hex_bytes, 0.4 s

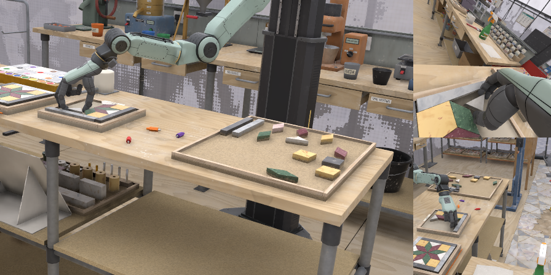R -397 498 1768, -3 100 -1, -99 -3 -16, 43, tips 19 27 148, 31 89 149, 8 90 150, -13 49 76. Base. Camera 535, 2 31 95, 100 -8 0

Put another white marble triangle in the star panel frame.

80780A7607F880B7C89D67FC7F380A7FD7ED8067FE7CD80180080380D800800800
